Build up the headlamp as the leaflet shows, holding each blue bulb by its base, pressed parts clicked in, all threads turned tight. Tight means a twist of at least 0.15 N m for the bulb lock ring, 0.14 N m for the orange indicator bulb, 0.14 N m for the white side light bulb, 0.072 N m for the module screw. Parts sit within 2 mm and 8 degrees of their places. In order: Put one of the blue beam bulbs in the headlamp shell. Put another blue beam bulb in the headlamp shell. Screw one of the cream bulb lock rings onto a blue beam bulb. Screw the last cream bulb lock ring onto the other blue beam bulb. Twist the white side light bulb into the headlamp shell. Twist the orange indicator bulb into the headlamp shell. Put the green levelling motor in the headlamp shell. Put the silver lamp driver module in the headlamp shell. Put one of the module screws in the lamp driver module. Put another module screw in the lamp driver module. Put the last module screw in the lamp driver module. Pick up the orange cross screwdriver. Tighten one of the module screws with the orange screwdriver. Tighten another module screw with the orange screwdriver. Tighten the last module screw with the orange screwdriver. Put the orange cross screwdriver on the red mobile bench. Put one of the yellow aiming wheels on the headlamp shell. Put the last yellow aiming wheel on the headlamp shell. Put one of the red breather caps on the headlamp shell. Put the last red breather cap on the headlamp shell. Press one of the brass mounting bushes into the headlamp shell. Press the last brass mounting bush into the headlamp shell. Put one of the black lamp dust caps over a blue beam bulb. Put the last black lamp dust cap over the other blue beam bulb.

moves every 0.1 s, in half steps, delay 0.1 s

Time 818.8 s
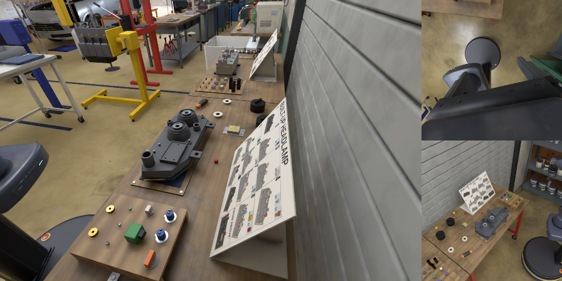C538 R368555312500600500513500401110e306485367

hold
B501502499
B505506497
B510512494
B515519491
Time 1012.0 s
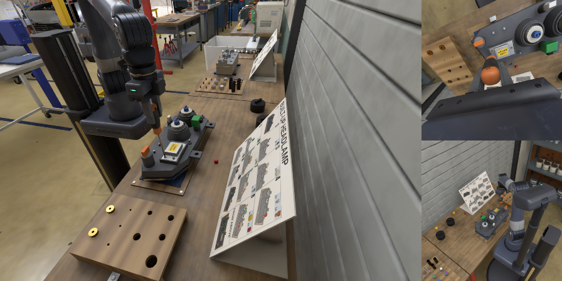C538 R460579379500600500549500587032e414487440

R500502500500524500500
hold
hold
R500496500
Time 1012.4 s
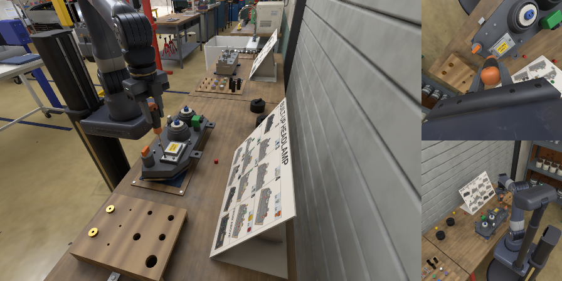C538 R460579379500600500565500576032e414487440

R499492502500492500500
R498492499500452500500
R499494497500408500500
R499498497500388500500
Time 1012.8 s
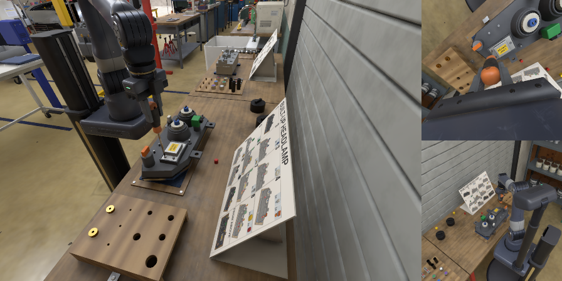C538 R460578379500600500534500594032e414487440

R498500499500384500500
R500500500500386500500
R501498498500388500500
R501498498500388500500
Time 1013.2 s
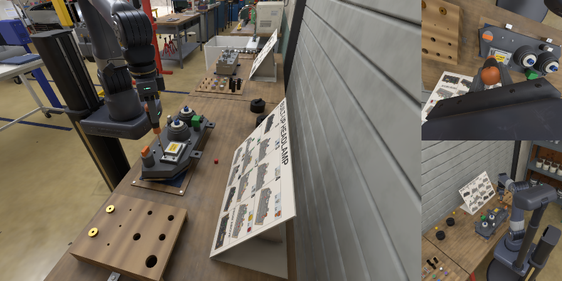C538 R460578378499600500450500587032e414487440

R501498498500384500500
R501500498500386500500
R500500500500384500500
R500500500500386500500
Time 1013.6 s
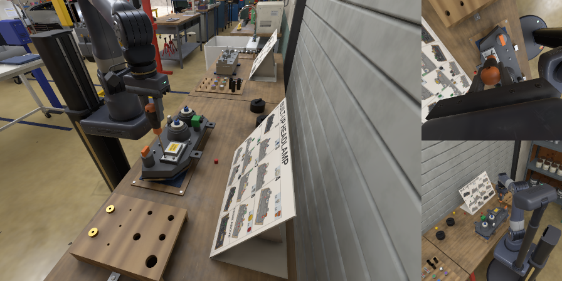C538 R461578378500600499401500516032e414487440

R502498501500386500500
R502498501500386500500
R501498503500388500500
R501500503500388500500
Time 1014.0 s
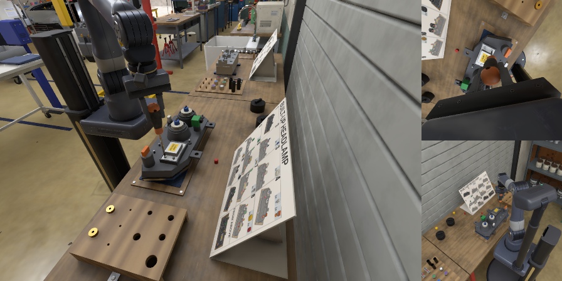C538 R461578378500600499423500436032e414487440

R501500503500384500500
R499500502500386500500
R499498502500384500500
R499498502500386500500
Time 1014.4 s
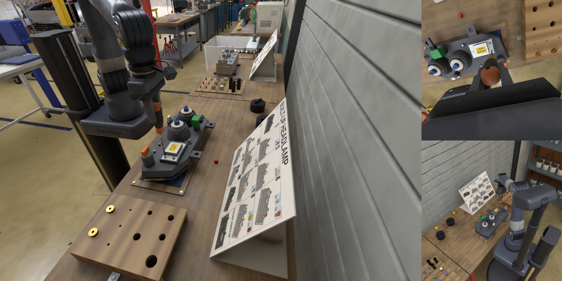C538 R461578379500600500500500400032e414487440

R499498502500386500500
R499500502500386500500
R497500501498392499500
R497504501498436499500
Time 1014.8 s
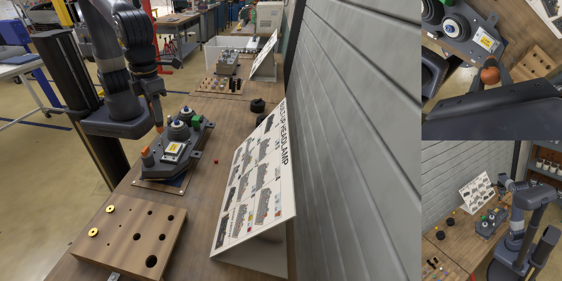C538 R461578379500600500576500435032e414487440

R499508502500486500500
R500508500500544500500
R501504498500592500500
R501502498500612500500
